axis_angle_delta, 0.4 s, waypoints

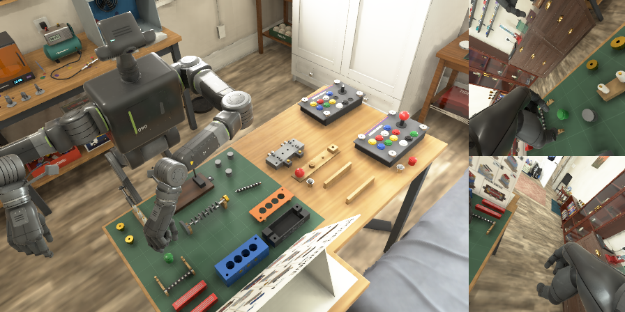R 371 -461 992, 0 0 -100, 95 -30 0, 19, tips 14 23 124, 15 71 126, 6 43 74, -10 41 66, -22 39 60. L 500 -208 878, 27 5 -96, -13 99 2, 22, tips 15 -21 124, 15 -72 126, 6 -43 74, -10 -40 66, -22 -39 59. Base. Camera 1085 -320 1735, -59 39 -70, 63 77 -10

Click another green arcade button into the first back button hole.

right position: 0.0 0.0 0.0; rotation: -0.38 -0.91 0.15 0.1; gripper: 1.9; thumb: 0.0 0.1 0.0; index: 0.0 -0.1 0.1; middle: 0.0 0.0 0.0; ring: 0.0 0.0 -0.1; little: 0.0 0.1 0.0
left position: 0.5 -1.6 -0.5; rotation: -0.12 -0.23 -0.97 6.8; gripper: 2.2; thumb: 0.0 0.0 0.0; index: -0.1 0.1 0.0; middle: 0.0 0.0 -0.1; ring: 0.0 0.0 -0.1; little: 0.0 0.0 -0.1
base: 0.0 0.0 0.0
